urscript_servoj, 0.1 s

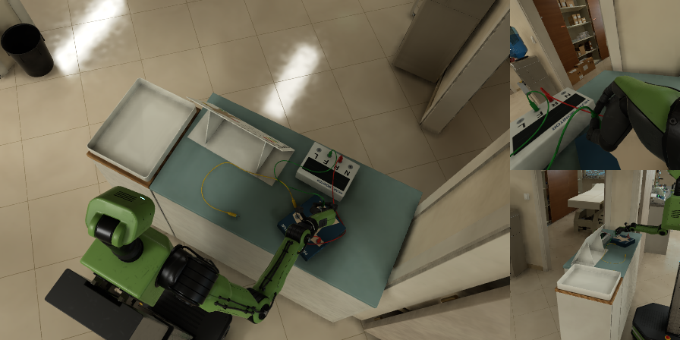R joints 5 27 87 -35 92, 599 -372 921, 70 32 -64, 46 -89 6, 2, tips 18 34 106, 19 57 108, 7 45 65, -10 42 58. Torso joints 800. Base. Camera -32 -364 2526, 35 16 -92, 49 -87 3
servoj([0.0789, 0.4784, 1.5237, -0.6085, 1.5997])
rq_move(250)
set_thumb([0.018, 0.034, 0.106])
set_index([0.019, 0.057, 0.108])
set_middle([0.007, 0.045, 0.065])
set_ring([-0.010, 0.042, 0.058])
set_torso([0.800])
set_base([0.000, 0.000, 0.0000])

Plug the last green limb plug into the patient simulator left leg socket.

servoj([0.0763, 0.4801, 1.5237, -0.6030, 1.6068])
rq_move(255)
set_thumb([0.018, 0.038, 0.104])
set_index([0.019, 0.054, 0.106])
set_ring([-0.010, 0.041, 0.057])
set_base([0.000, 0.000, -0.0003])
